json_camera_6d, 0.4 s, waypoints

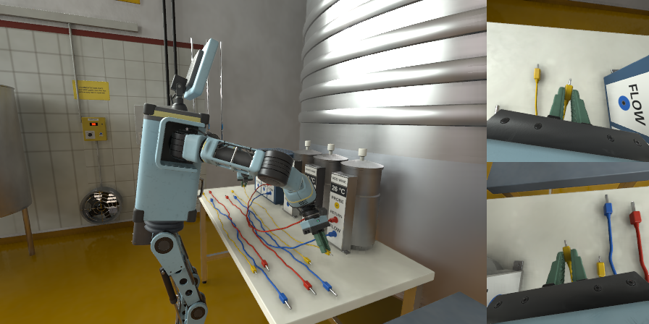R 318 339 895, 30 90 -33, -84 8 -54, 13. L 3 171 1711, -9 71 70, 99 -2 15, 13. Base. Camera 546, 1 -98 -18
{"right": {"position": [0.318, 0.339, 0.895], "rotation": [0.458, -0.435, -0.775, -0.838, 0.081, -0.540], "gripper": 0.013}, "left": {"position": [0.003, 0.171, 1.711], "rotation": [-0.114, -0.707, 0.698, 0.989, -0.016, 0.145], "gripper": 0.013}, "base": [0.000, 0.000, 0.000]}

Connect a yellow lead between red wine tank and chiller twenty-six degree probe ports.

{"right": {"position": [0.327, 0.289, 0.906], "rotation": [0.704, -0.465, -0.537, -0.537, 0.147, -0.831], "gripper": 0.000}, "left": {"position": [0.034, 0.128, 1.663], "rotation": [0.236, -0.696, 0.678, 0.960, 0.059, -0.274], "gripper": 0.000}, "base": [0.000, 0.000, 0.000]}
